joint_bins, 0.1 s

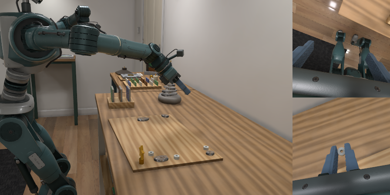R joints 95 69 -105 96 -129 52 63, 592 -444 142, 67 -23 -71, -33 -95 0, 16. L joints 102 51 -75 131 -69 103 -97, 309 170 250, 0 0 -100, 0 -100 0, 110. Torso joints 413. Base. Camera 19 -1359 387, 39 89 -25, 92 -39 2

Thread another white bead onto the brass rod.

130 121 131 129 131 132 126 0 128 128 128 128 128 128 128 255 128 128 128 128
